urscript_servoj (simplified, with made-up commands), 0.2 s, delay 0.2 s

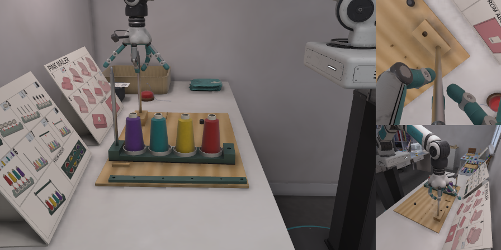R joints 20 58 54 0 67 78, 731 -239 213, 0 0 -100, -14 -99 0, 24, tips 0 -20 147, 113 -37 129, 11 16 147, -12 16 146, -113 -37 129. Torso joints 729. Base. Camera 562 1058 471, -1 -94 -35, -100 1 1
servoj([0.3432, 1.0192, 0.9505, 0.0008, 1.1661, 1.3633])
rq_move(217)
set_thumb([0.000, -0.020, 0.147])
set_index([0.113, -0.037, 0.129])
set_middle([0.011, 0.016, 0.147])
set_ring([-0.012, 0.016, 0.146])
set_little([-0.113, -0.037, 0.129])
set_torso([0.729])
set_base([0.000, 0.000, 0.0000])

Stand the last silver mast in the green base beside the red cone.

servoj([0.3437, 1.0229, 0.9511, 0.0009, 1.1608, 1.3625])
rq_move(225)
set_thumb([0.000, -0.016, 0.147])
set_middle([0.009, 0.012, 0.147])
set_ring([-0.010, 0.014, 0.146])
set_little([-0.112, -0.037, 0.130])
set_base([0.000, 0.000, -0.0001])
